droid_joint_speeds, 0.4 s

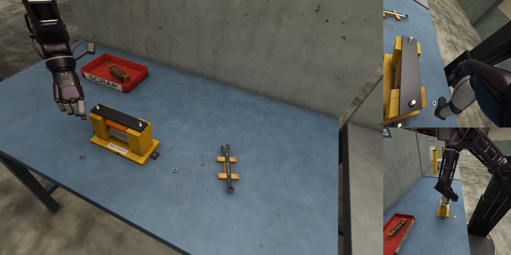R joints -15 130 -52 116 -38 56 6, 138 -430 153, -1 -1 -100, -83 56 0, 26, tips 13 12 91, 14 64 91, 5 37 62, -8 34 56, -18 32 50. Torso joints 740. Base. Camera -327 -205 573, 34 -60 -72, -84 -54 5

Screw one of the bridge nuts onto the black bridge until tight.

[-1.17, -0.29, 0.99, 0.14, -0.80, -0.52, 0.72, 0.81, 0.000, 0.006, 0.000, 0.002, -0.007, 0.000, 0.000, 0.000, 0.000, 0.000, 0.000, 0.000, 0.000, 0.000, 0.000, 0.000, 0.000, 0.000, 0.000]
